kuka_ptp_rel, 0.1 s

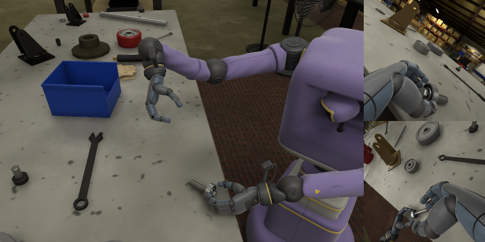R joints 83 39 -16 52 74 -103 63, 633 -382 1145, -4 92 -38, 70 -24 -67, 40, tips 16 13 105, 26 68 107, 7 68 107. L joints 81 -9 -94 44 49 -6 116, 655 -201 953, 1 -96 -29, -99 -4 13, 41, tips 17 -12 105, 26 -68 106, 7 -68 106. Torso joints 302. Camera 1118 49 1612, -61 -50 -61, -63 78 0

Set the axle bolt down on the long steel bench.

R: GRIP(39.6)
L: PTP_REL {A1 -0.22, A2 1.70, A3 1.30, A4 2.41, A5 -1.07, A6 -1.07, A7 -0.03}
L: GRIP(60.4)
